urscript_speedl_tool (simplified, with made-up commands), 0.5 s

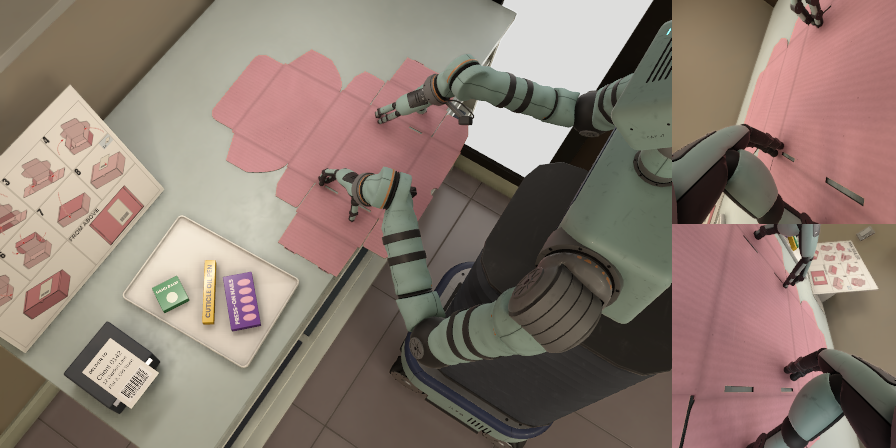R 175 1328 835, -10 95 30, -97 -3 -23, 81, tips 12 -9 103, 18 89 104, 3 90 105. L 35 1329 628, -28 95 -15, 55 3 -83, 81, tips 12 11 102, 18 -89 104, 3 -90 105. Base. Camera 2162, 2 92 39, 100 -2 0

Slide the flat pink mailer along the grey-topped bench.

right: speedl(in_tool([0.000, 0.000, 0.000, 0.00, 0.00, 0.00]), a=5)
right: rq_move(0)
right: set_thumb([0.002, -0.003, -0.003])
right: set_index([0.000, 0.000, 0.000])
right: set_middle([0.000, 0.000, 0.000])
left: speedl(in_tool([0.000, 0.000, 0.000, 0.00, 0.00, 0.00]), a=5)
left: rq_move(0)
left: set_thumb([0.004, -0.004, 0.002])
left: set_index([0.000, 0.000, 0.000])
left: set_middle([0.000, 0.000, 0.000])
set_base([0.000, 0.000, 0.000])
